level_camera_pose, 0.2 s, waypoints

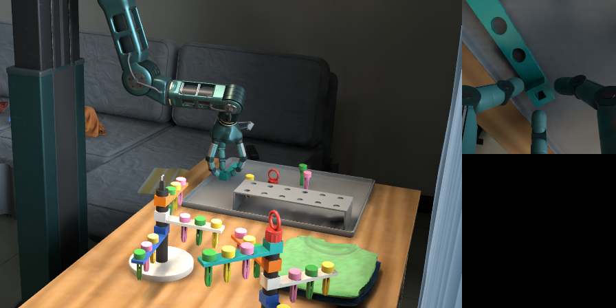R 11 668 1832, 0 100 0, 19 1 -98, 41, tips 0 -28 152, 25 14 152, -25 14 152. Base. Camera 702, 1 32 95, 100 -5 0
R503667708500600500519501402041t500500500i500500500m500500500 B500500500

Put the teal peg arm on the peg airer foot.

R503668708500600501519500402040i499500500
